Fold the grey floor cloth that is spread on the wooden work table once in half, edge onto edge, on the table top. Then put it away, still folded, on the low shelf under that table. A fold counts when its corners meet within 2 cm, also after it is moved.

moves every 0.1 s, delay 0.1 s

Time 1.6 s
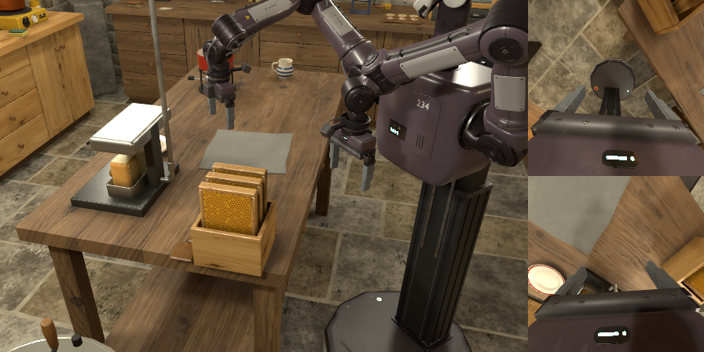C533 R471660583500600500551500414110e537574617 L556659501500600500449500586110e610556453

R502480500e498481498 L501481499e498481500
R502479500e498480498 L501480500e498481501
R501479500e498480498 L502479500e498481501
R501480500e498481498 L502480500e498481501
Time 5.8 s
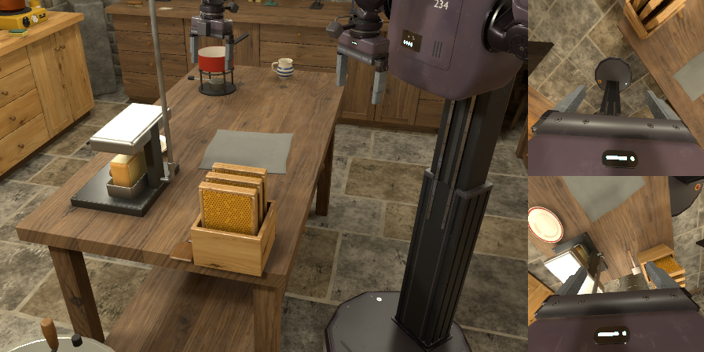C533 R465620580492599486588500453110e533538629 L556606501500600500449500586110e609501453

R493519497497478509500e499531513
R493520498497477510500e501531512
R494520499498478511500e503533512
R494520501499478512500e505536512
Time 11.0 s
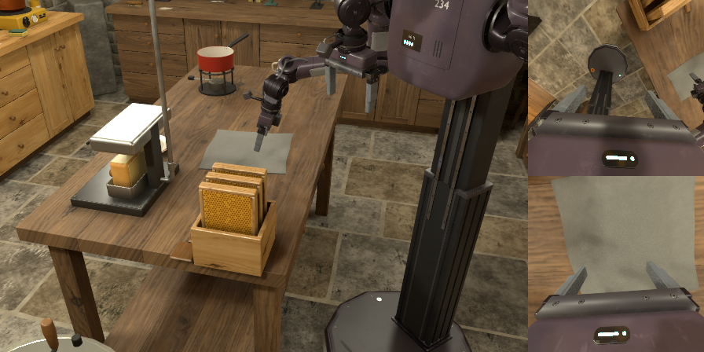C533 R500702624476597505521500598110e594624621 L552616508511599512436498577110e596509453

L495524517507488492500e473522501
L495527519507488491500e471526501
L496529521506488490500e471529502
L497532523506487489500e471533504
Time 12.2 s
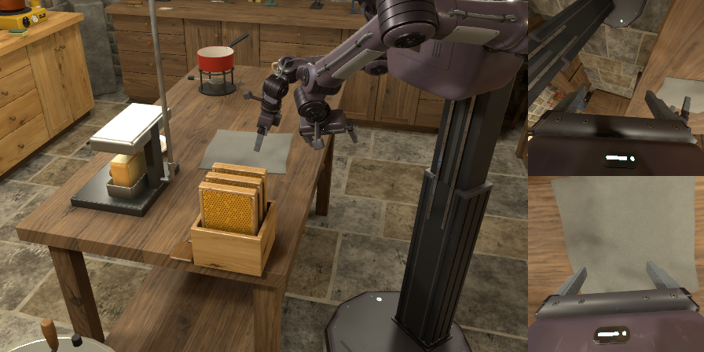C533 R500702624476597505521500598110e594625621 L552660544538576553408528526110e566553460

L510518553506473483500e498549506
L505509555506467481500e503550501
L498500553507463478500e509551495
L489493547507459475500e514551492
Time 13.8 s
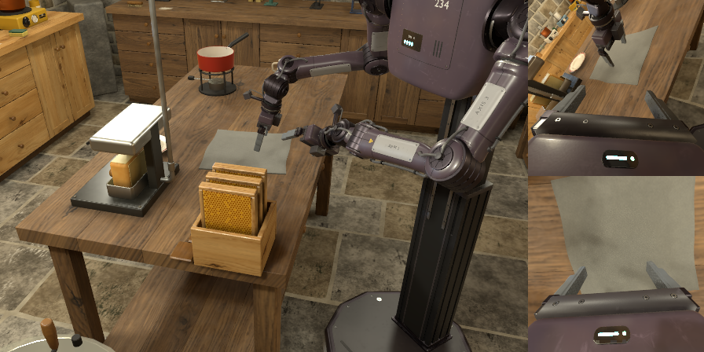C533 R500702624476597505521500598110e594625621 L530680569444555562582547532110e604629458

L506526475507472477500e524513507
L508524477506474479500e521511508
L510522479505477482500e518509507
L510518482504480485500e514507507
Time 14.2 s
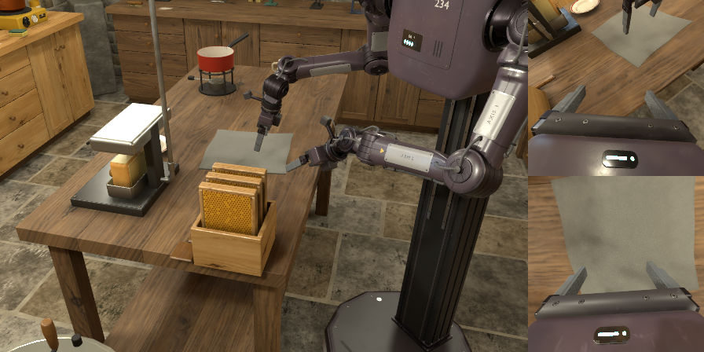C533 R500702624476597505521500598110e594624621 L532690560443567547574519564110e612633460

L510515485503483487500e512506507
L509512488502486489500e509505506
L508510491501489492500e506503505
L506506494501493495500
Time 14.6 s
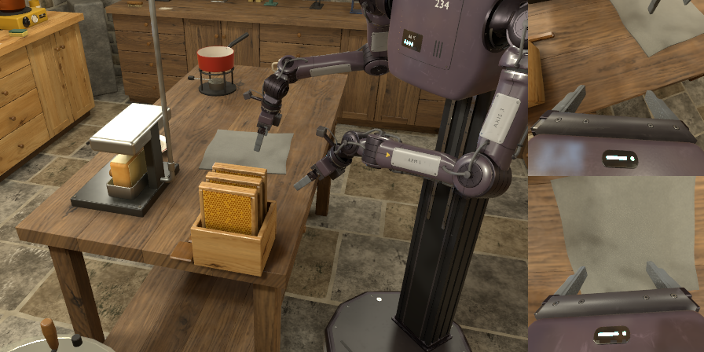C533 R500702624476597505521500598110e594625621 L536697553446576535557502582110e619636463

L503503496501496498500
L502501498
hold
hold
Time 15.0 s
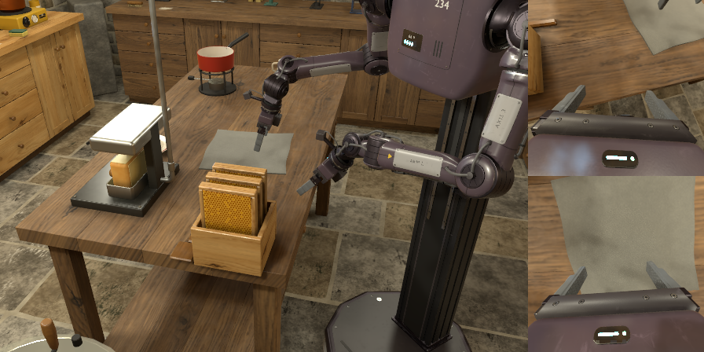C533 R500702624476597505521500598110e594625621 L537698552446577534554500584110e620636463

hold
hold
L502498500
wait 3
R501508500
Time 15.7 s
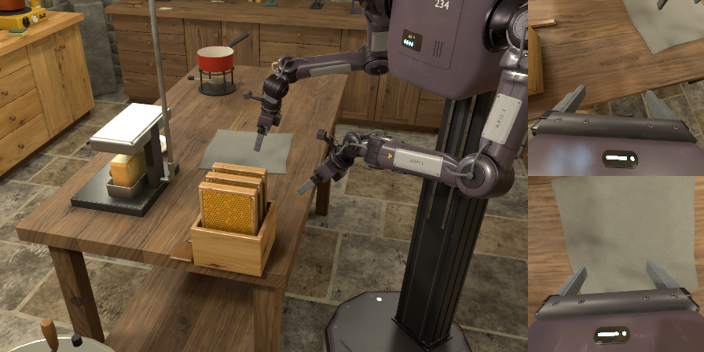C533 R500702624476597505521500598110e594625621 L537698552446577534554500584110e620636463

R501517500
R500520500
R501518500
R501510500
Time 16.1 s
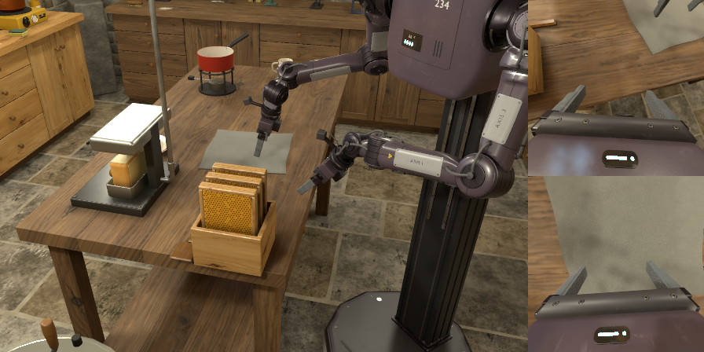C533 R500709624476597505521500598110e593625621 L537698552446577534554500584110e620636463

R501502500
hold
R502499499
hold
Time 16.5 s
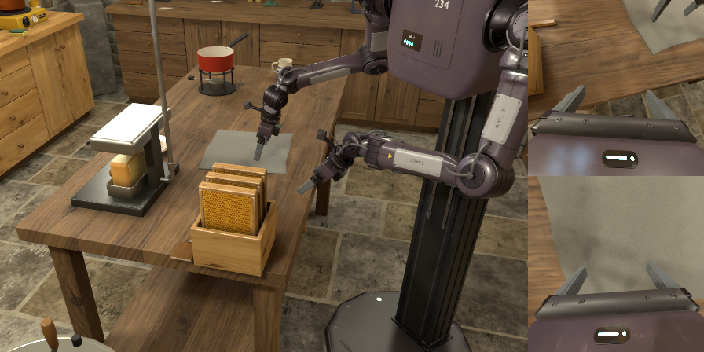C533 R500712624476597505521500598110e592625621 L537698552446577534554500584110e620636463

R501500499
R501502499
R501503500
R501504500
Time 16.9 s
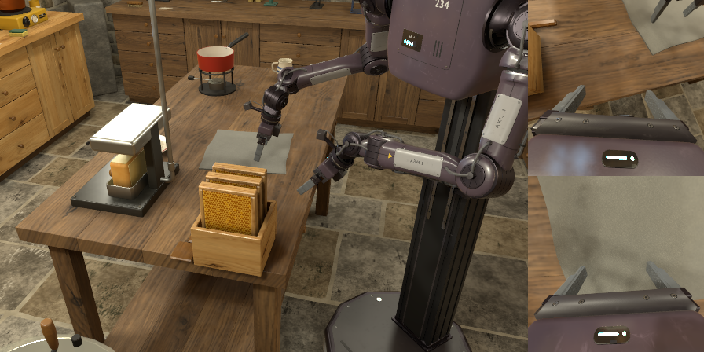C533 R500712624476597505521500598110e592625621 L537698552446577534554500584110e620636463

R501504500
R501504500e499503497
R501505500
R502505500
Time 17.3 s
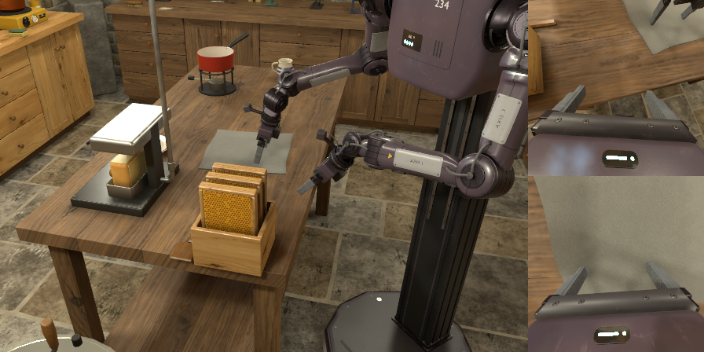C533 R499715624476597505521500598110e592625621 L537698552446577534554500584110e620636463

R501504500
R502505500
R501499500
hold
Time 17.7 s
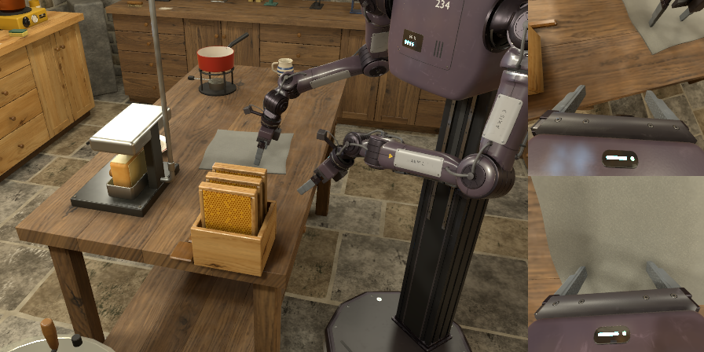C533 R500716624475597505521500598110e591625620 L537698552446577534554500584110e620636463

R501500500
hold
hold
hold
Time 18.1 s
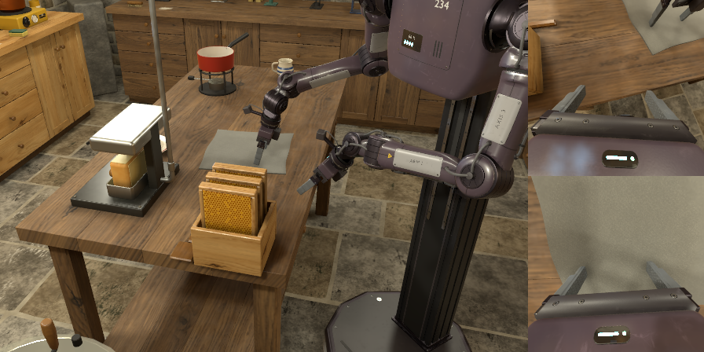C533 R499716624476597505521500598110e591625621 L537698552446577534554500584110e620637463

R503500495500501501500
R505500490500502501500
R507500483500503500500
R509500476500505500500
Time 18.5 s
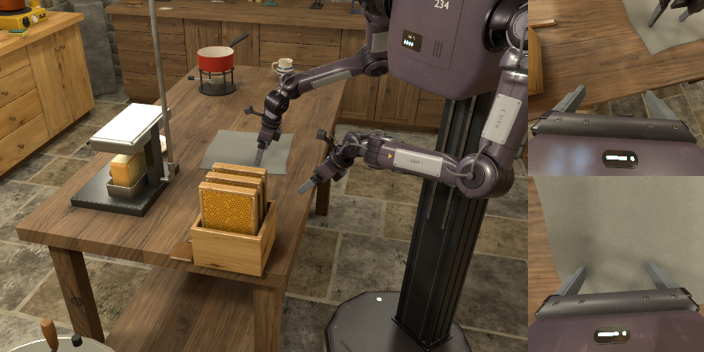C533 R500716621475597506523500597110e594626619 L537698552446577534554500584110e620636463

R510501472500506500500
R510501470500506500500e510505488
R510501469500506500500e509505487
R509501469499506500500e507504490
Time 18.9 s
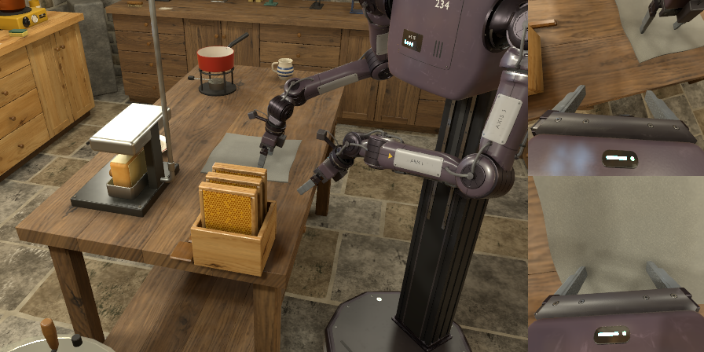C533 R504716611476597508531500595110e597627616 L537698552446577534554500584110e620636463

R508501469499506500500e504504492
R507501468500506500500e502504493
R506501468500506500500e500504493
R505501468500506500500
